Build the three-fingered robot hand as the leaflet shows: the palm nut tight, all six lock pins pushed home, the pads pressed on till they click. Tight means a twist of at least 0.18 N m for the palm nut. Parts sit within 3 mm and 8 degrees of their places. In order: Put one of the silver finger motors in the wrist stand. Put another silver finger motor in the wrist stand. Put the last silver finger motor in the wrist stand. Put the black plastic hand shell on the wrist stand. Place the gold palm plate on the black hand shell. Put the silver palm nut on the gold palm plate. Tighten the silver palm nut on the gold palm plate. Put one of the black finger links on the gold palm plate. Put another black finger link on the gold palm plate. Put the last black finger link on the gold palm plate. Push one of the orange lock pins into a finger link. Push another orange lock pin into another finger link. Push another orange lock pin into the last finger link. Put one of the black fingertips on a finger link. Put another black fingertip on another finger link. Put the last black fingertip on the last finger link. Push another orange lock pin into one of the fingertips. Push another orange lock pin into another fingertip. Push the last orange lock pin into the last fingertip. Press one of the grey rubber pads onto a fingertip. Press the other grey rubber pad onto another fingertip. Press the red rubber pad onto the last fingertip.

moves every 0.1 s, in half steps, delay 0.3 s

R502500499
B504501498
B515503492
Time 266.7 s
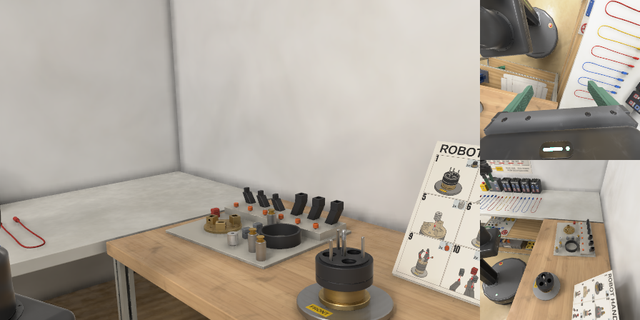C511 R351525515500600500415500553110e395443437

R502500504 B529506484
B542509476
B551511471
B556512468
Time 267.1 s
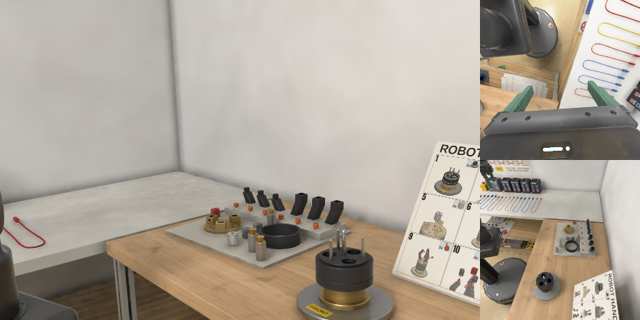C511 R355524521500600500416500555110e397443443

B558512468
B555512470
B547510473
B537508479
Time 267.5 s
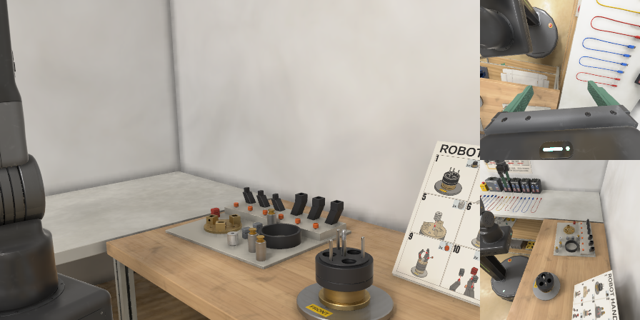C511 R372525547500600500422500562110e407443464

B524505486
hold
hold
hold
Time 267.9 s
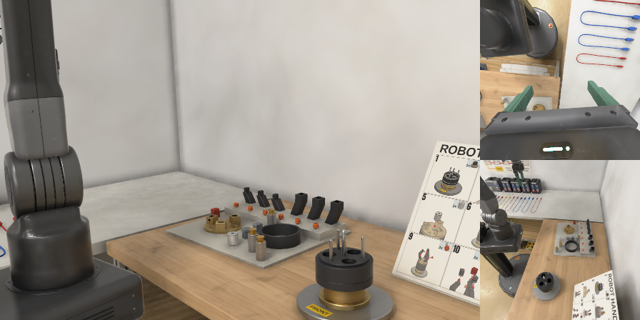C511 R386525564500600500426500567110e415443478

hold
hold
hold
hold
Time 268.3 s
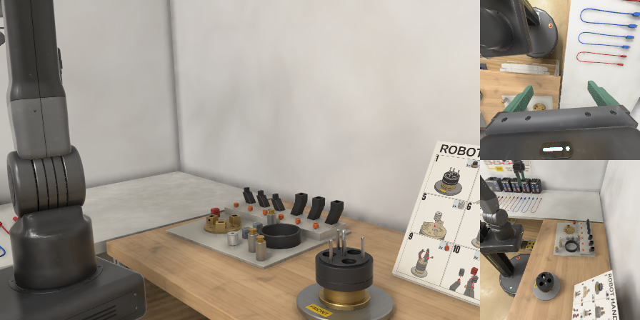C511 R386525563500600500426500567110e415443478

hold
R514504497500500500460
R530510493500502500460
R554520488500506500460
R577528483500510500500
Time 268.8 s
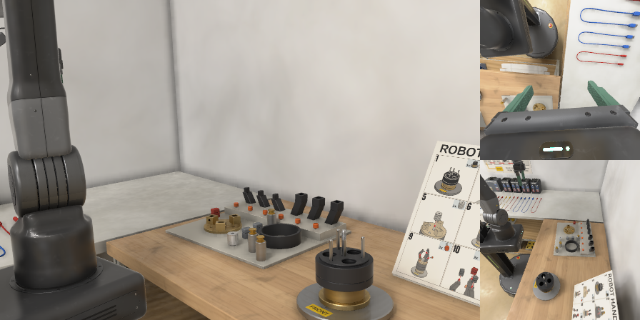C511 R387525563500600500426500567110e415443478

R596534478500514500460
R605538478500518500460
R609540476502520499460
R609542476501520497460
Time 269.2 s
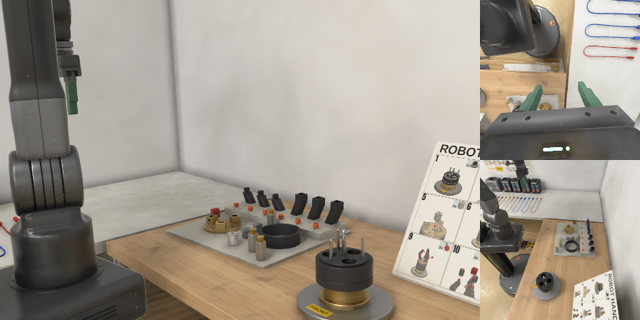C511 R399530560500600500430500571070e415444475

R610542478499522498460
R610542478499522498473
R612542477499522498500
R612540477501522497500
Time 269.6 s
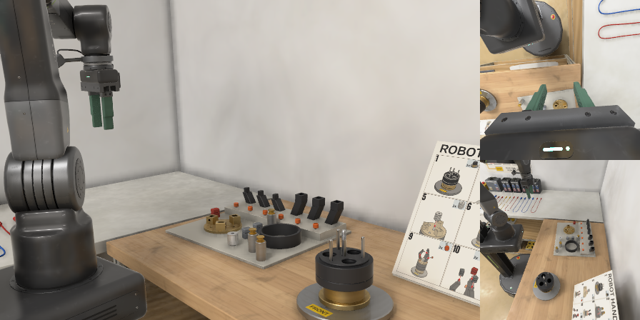C511 R426540555499600500443499582032e411444472

R612542477501524497500
R609542476498524496500
R610540478498524496500
R610540478499522498500
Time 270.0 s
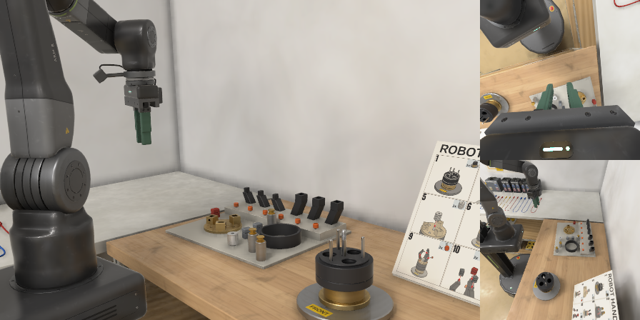C511 R449549550499600501458499591026e410443481

R612542477499522498500
R612542477501522497500
R610542478501522497500
R609542476499520498500
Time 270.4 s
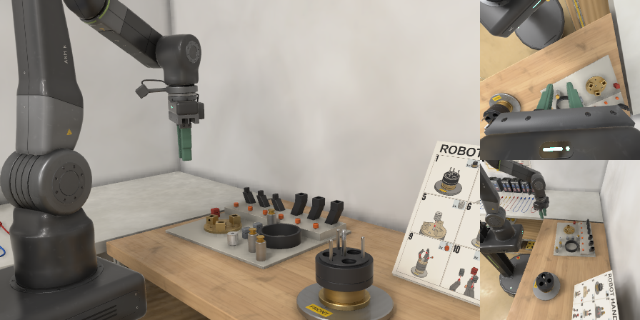C511 R470557545499600500472500596026e415443492

R605542478499518498500
R597542479499516498500
R579542484498512496500
R557540489498508496500
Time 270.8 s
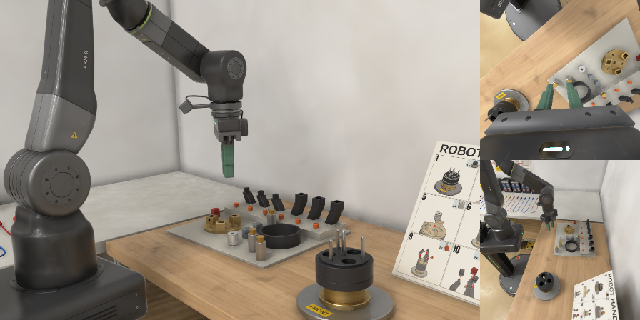C511 R494566540499600500488499599026e431447504

R530530493
R512522496
R502512499
hold
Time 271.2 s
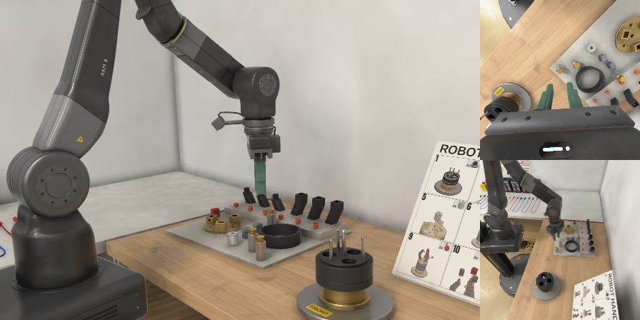C511 R510576537499600500496500600026e448453512

hold
hold
hold
hold
R496498497
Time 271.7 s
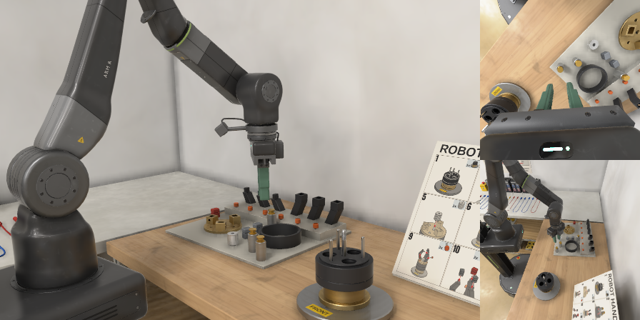C511 R510578537500600500496500600026e449454513

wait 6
R496508500
R494520501
R492540502
R492556502
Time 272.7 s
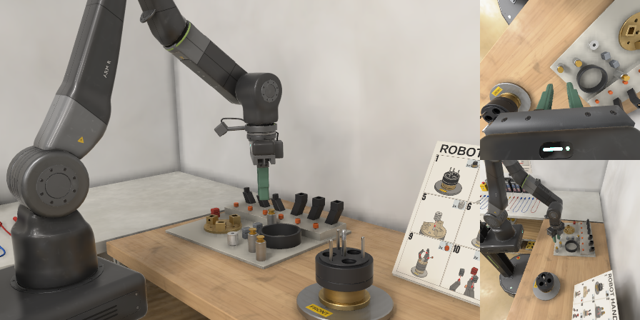C511 R510578537500600500496500600026e449454513

R489564501
R489564501502502499500
R491558500
R495548498
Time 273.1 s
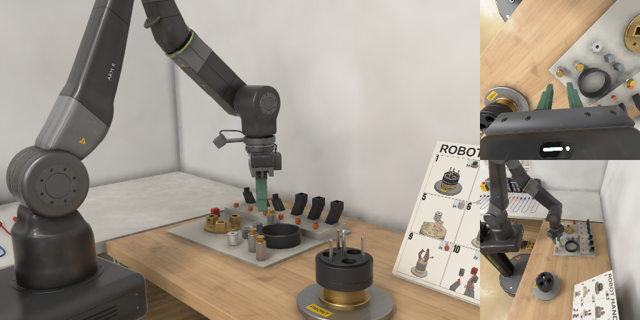C511 R508588537500600499496501600026e455458518

R497532499
R500520500
R499508498
R499502498
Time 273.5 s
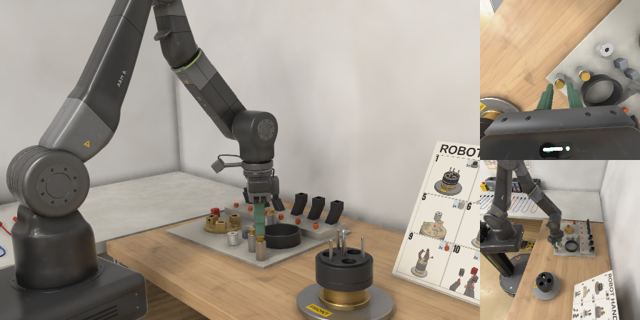C511 R507599538500600500497500600026e460462522

hold
hold
R497498499500500500473
R497498499
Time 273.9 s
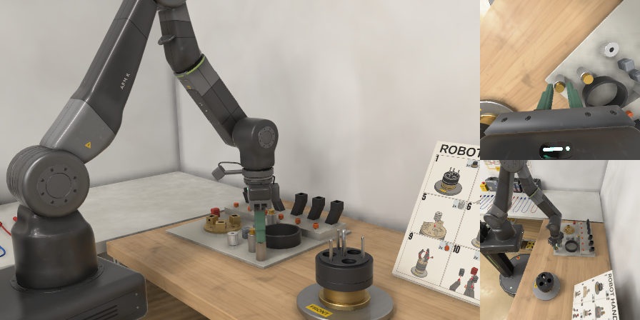C511 R507602538500600500497500600026e462464523

hold
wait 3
R497492499
R497480499
R501466493
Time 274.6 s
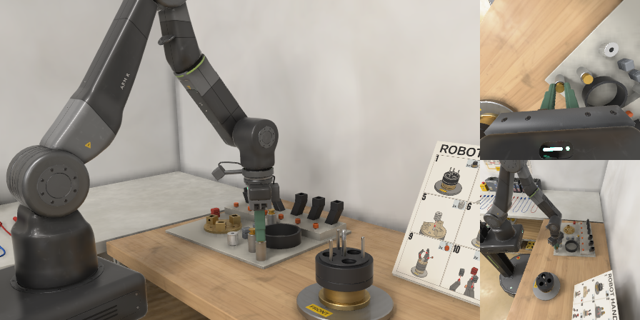C511 R507602538500600500497500600017e462464523

R507454483500502500500
R518446466500508500500
R530442444500514500500
R538440425500518500500
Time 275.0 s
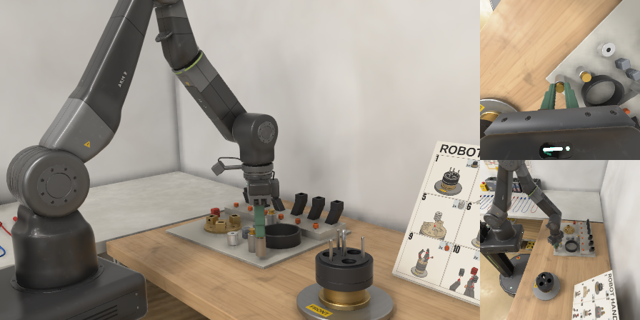C511 R507598537500600500497500600017e459461521

R544442415500520500500
R548444413498520501500
R547446411498522501500
R547446411497524499500
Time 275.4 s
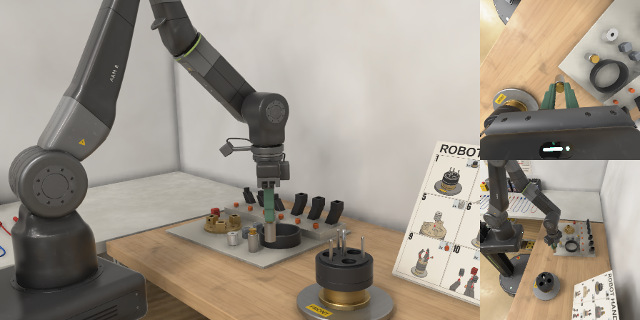C511 R514586526500600501506499600017e456456511

R547446411499522498500
R544448415500520500500
R542454420500518500500
R536464430497514499500
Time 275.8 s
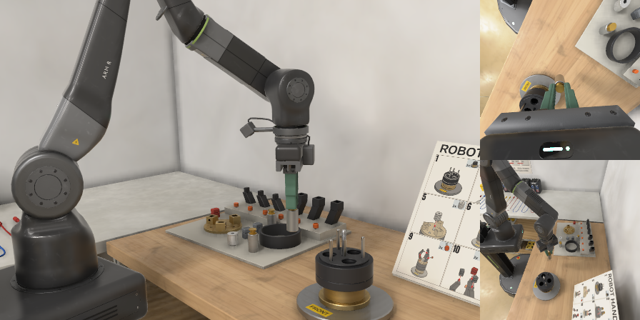C511 R524574507500600500523500597017e456454500

R527478443497510499500
R518492461500506500500
R510504479500504500500
R503508492
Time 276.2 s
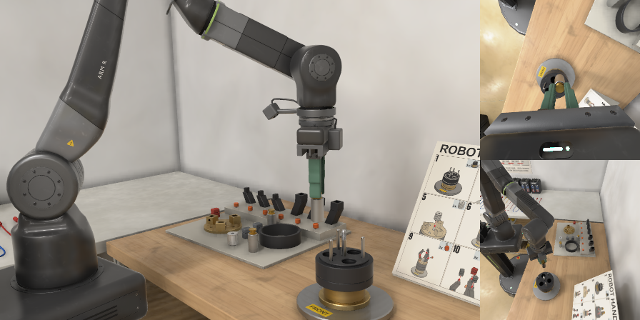C511 R534564489500600500535500594017e457454493

R499504498
hold
hold
hold
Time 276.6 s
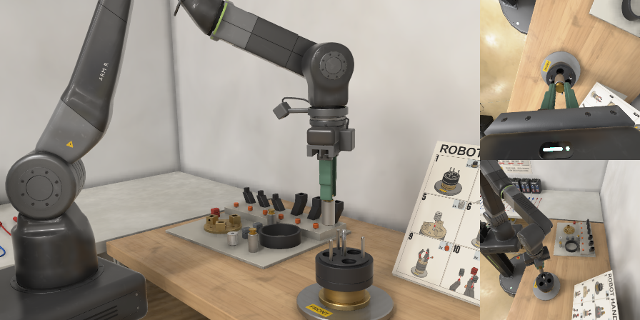C511 R537565483499600500539500592017e460455491

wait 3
R498510501502498499500
R499526503504498498500
R498544501
R498554501501500497500
R498548501
